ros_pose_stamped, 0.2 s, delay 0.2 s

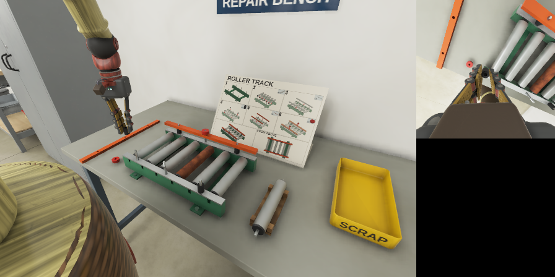R 384 423 155, 0 -1 -100, 69 -72 1, 18. Camera 174 -271 498, 56 64 -52, 74 -67 -3
pose: {position: {x: 0.3839, y: 0.4227, z: 0.1549}, orientation: {x: 0.928, y: 0.372, z: -0.002, w: 0.004}}
gripper: {position: 0.0177}

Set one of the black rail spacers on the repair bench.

pose: {position: {x: 0.3937, y: 0.4777, z: 0.1027}, orientation: {x: 0.928, y: 0.372, z: 0.001, w: 0.000}}
gripper: {position: 0.0130}
